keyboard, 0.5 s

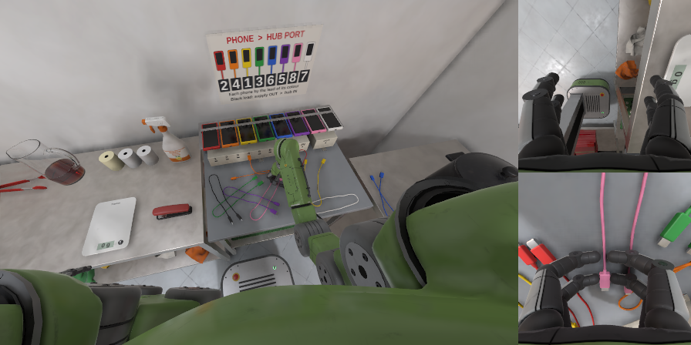R 102 742 406, 0 100 1, -90 0 44, 7, tips 19 -12 130, 18 11 130, -18 15 131, -18 -15 131. L -571 650 -45, 0 100 0, -17 0 98, 126, tips 18 74 147, 18 -74 147, -18 -74 147, -18 74 147. Base. Camera 739, 0 85 53, 100 0 0

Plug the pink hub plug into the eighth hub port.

R> x7 thumb 0 4 0 index 0 -7 0
